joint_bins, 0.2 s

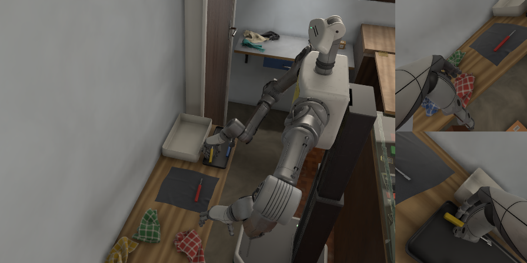R joints 21 33 -74 104 -8 -65 78, 480 -86 21, 0 0 -100, 99 16 0, 19, tips 16 33 134, 25 69 136, 6 68 135, -11 69 131. L joints 46 98 -122 125 -49 -34 133, 321 417 159, 0 0 -100, -99 17 0, 104, tips 9 10 133, 25 -112 135, 6 -113 135, -11 -113 131. Torso joints 906. Base. Camera 178 1222 1371, 21 -72 -66, -96 -29 1

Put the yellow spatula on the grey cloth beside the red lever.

128 128 128 128 128 128 128 24 129 131 128 128 124 128 128 124 128 128 125 128 128 128 128 128 128 128 128 255 128 128 128 128 128 128 128 128 128 128 128 128 128 128 128 128
